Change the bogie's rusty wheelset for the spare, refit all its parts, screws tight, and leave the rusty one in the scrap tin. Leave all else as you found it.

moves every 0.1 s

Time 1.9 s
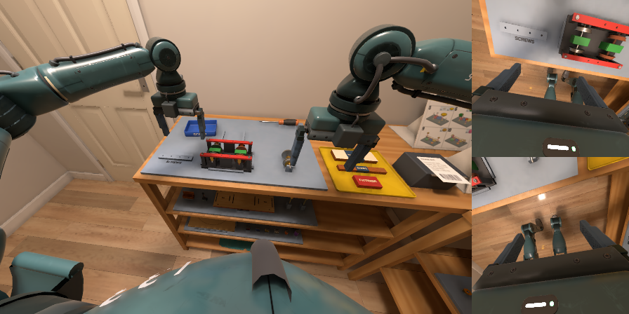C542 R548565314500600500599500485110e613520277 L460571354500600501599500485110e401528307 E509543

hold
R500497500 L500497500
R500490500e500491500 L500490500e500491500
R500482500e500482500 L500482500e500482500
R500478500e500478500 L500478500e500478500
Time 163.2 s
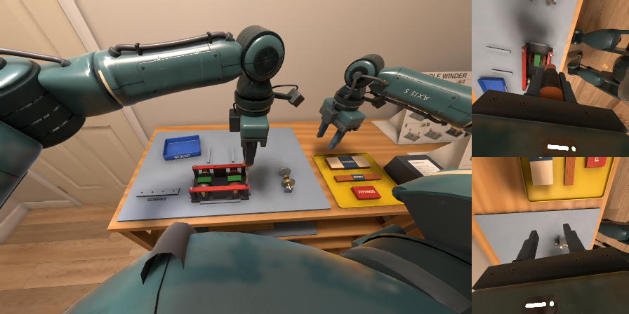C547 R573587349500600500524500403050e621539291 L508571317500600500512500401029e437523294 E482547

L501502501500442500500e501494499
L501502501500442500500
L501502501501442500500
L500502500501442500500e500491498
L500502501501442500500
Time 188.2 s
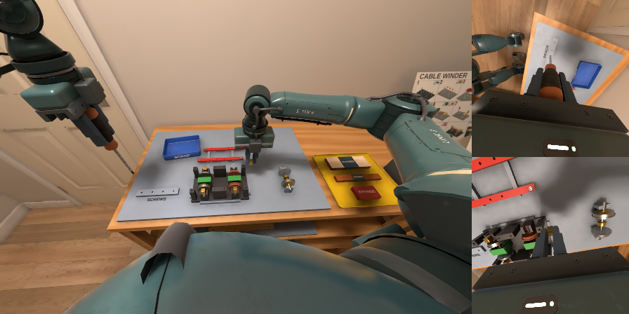C547 R515601339499600500600501507011e586547323 L427557319500600500485500599029e382514259 E482547

R533525502
R518533501
R505535500500500499500e501508498
R500527500e498507500
R500515501e498505500
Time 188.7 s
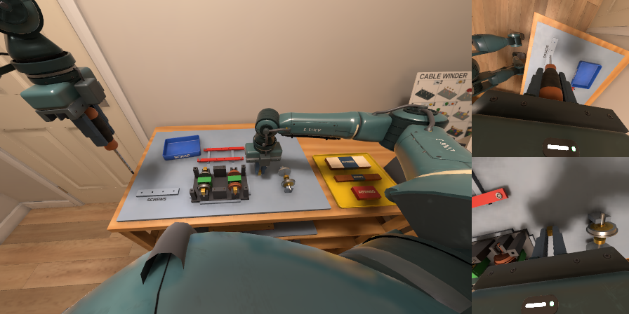C547 R521617339500600500600500507011e592552319 L427557319500600500485500599029e382514259 E482547

R500507500
hold
hold
R500501500500500500510
hold
hold
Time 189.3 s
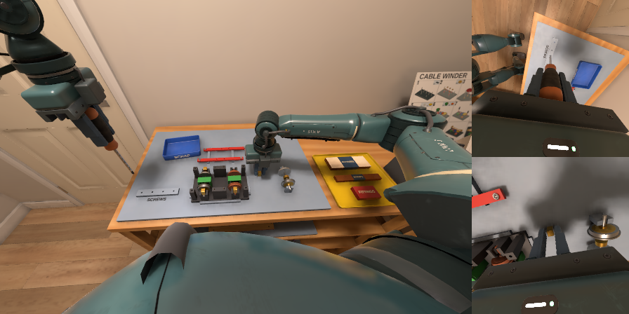C547 R521618340500600500600500507021e592552318 L427557319500600500485500599029e382514259 E482547

hold
R499498499
R499493500
R500485500
R500472500
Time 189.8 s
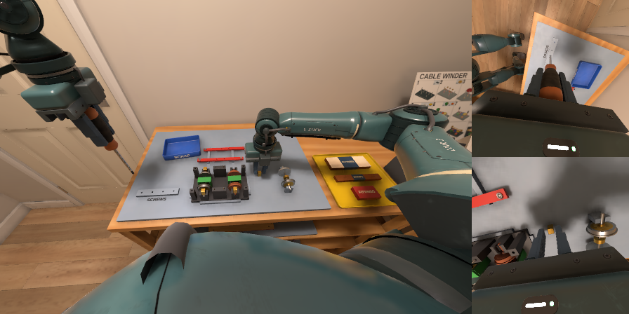C547 R521615339500600500600500507021e593551319 L427557319500600500485500599029e382514259 E482547

R498463498500500500503
R488466488
R478476477
R471489469
R468498466
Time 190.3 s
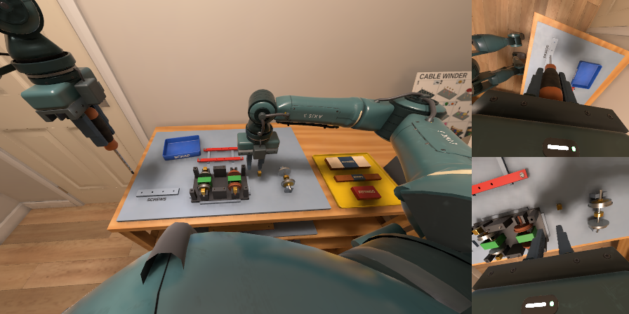C547 R513601331500600501600500507024e587547322 L427557319500600500485500599029e382514259 E482547

R468501466
R470501469
R478501476
R486501485
R494501493
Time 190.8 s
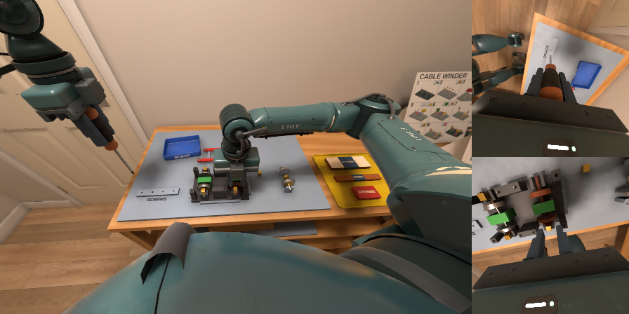C547 R500601316501600500600499507024e573549327 L427557319500600500485500599029e382514259 E482547

hold
R500500500
hold
hold
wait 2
R500507500
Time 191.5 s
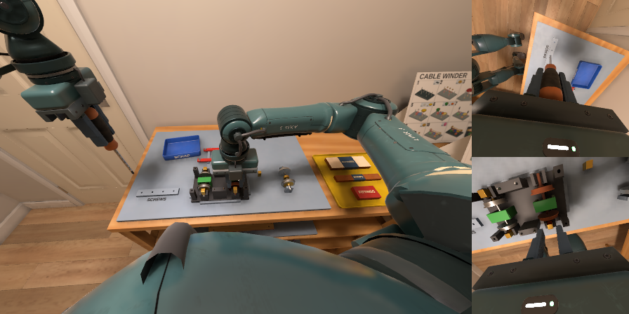C547 R499601316500600500600500507024e573550327 L427557319500600500485500599029e382514259 E482547

R500514500
R500516500
R500515500500500501476
R500509499
hold
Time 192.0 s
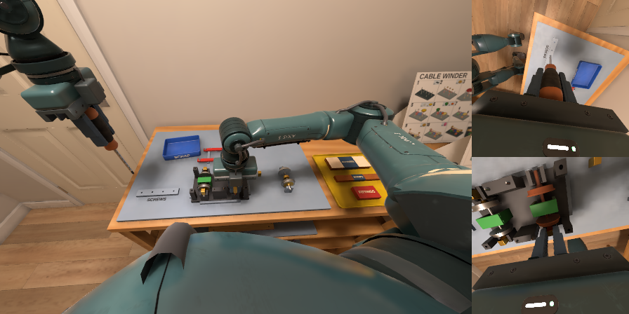C547 R499608316500600500600500507012e573553327 L427557319500600500485500599029e382514259 E482547

hold
R500500500
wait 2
R500495500
R501489500
R510484501
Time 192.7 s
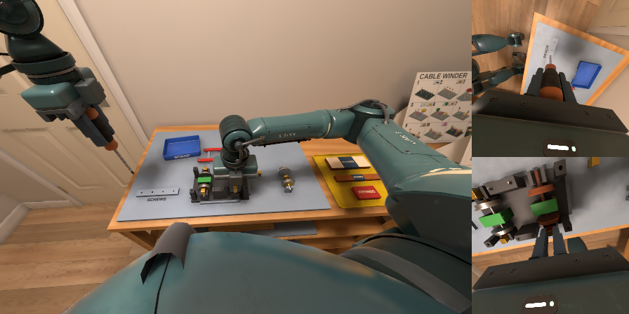C547 R499606316500600500600500507011e574552327 L427557319500600500485500599029e382514259 E482547

R522482502
R536488502e537486488
R547498503e546489480
R544513503e544500477 Le500497499
R533525502
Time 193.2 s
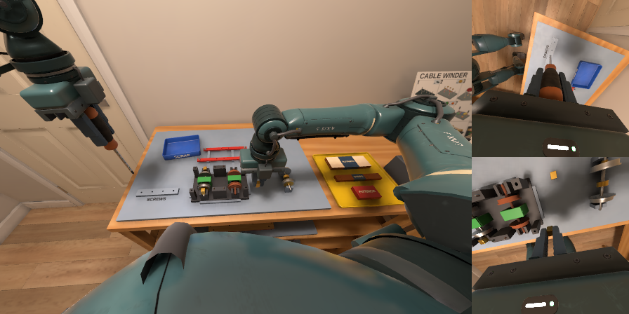C547 R518603317499600500600501507011e593547319 L427557319500600500485500599029e382513259 E482547

R518533501500499499500
R506535500
R500527501
R500515500
R500506500
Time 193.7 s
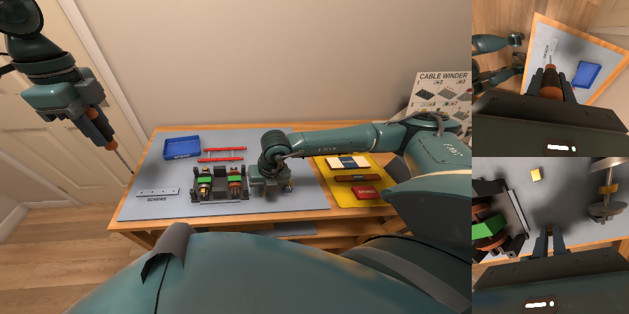C547 R523618317500600500600500507011e597553315 L427557319500600500485500599029e382513259 E482547

hold
hold
hold
R500500500
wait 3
R500500500500500500510
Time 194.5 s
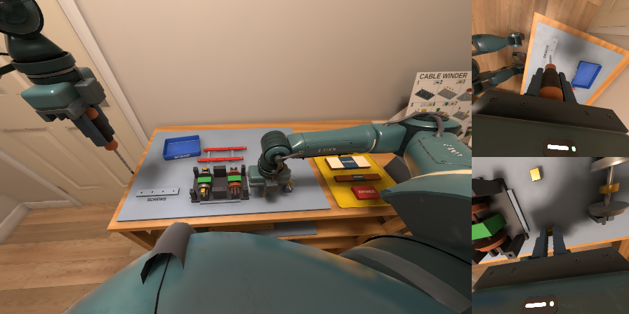C547 R523618317500600500600500507011e597553315 L427557319500600500485500599029e382513259 E482547

hold
hold
hold
R500497500
R500491500
R499480500
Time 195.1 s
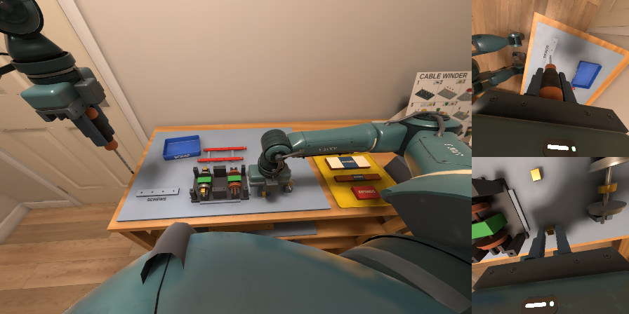C547 R523616317500600500600500508021e597553315 L427557319500600500485500599029e382513259 E482547

R498465500
R491460503500501500534
R474471510
R460486515
R454496517
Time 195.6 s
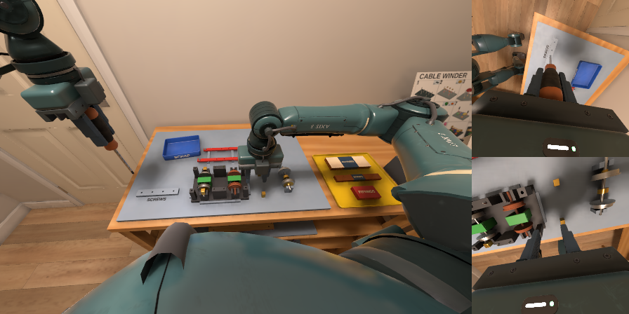C547 R513601321500600500600500507045e587548322 L427557319500600500485500599029e382513259 E482547

R458500516
R469501512
R482502507
R493501503
hold
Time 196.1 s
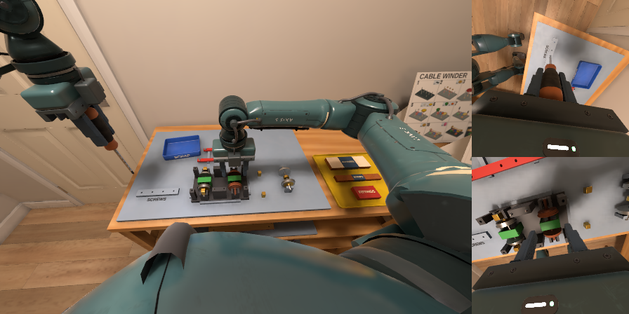C547 R498601326500600500600500507055e573549327 L427557319500600500485500599029e383513259 E482547

hold
hold
hold
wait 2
R500505500
R500510500
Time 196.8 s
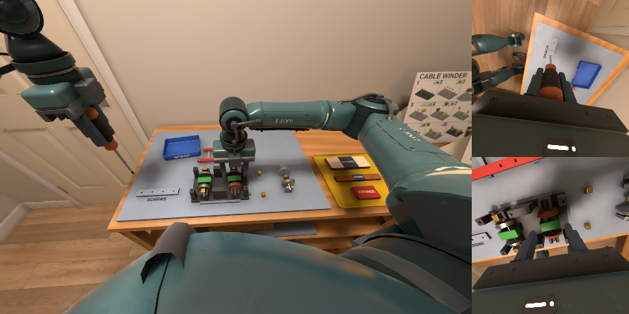C547 R498603327500600500600500507055e573550327 L427557319500600500485500599029e382513259 E482547

R500516500
R500519500
R500517500
R500512501500500500460
R500507500500500500460
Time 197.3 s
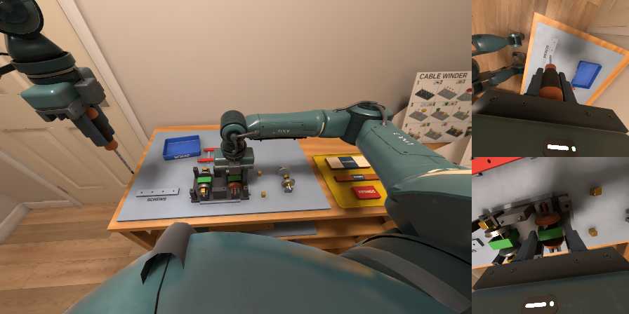C547 R498611327500600500600500507049e573553327 L427557319500600500485500599029e382513259 E482547

R500503500500500500460
R500500500500500500460
R500500500500500500490
R500500500500500500490
R500500500500500500490
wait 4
R500495500
R500489500
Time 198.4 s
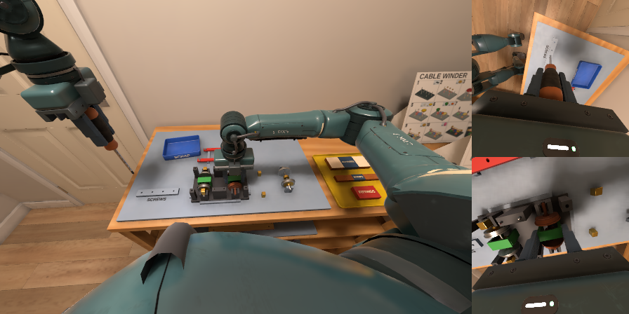C547 R498610327500600500600500507043e573553327 L427557319500600500485500599029e382513259 E482547

R500478500
R502469500
R513467501e513482499
R526472501e526482494
R540483502
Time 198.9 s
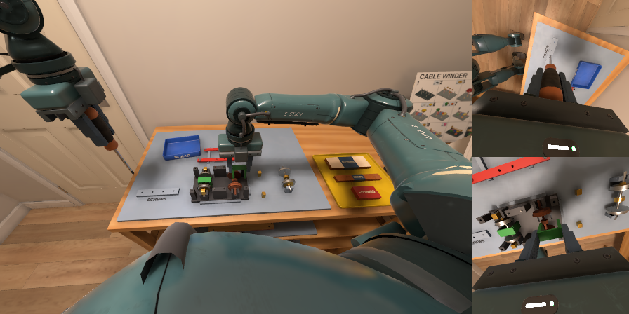C547 R504596327500600500600500507043e579546326 L427557319500600500485500599029e383513259 E482547

R548497503
R541513503
R528525502
R514533501
R504535501
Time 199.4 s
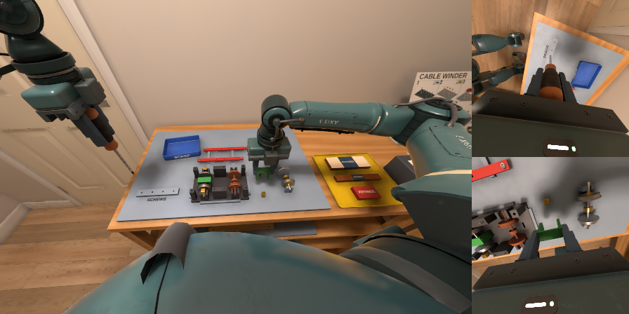C547 R522604328500600500600500507043e596548317 L427557319500600500485500599029e382513259 E482547

R500527500
R500516500
R500506500
R500502500
hold
hold
R500500500
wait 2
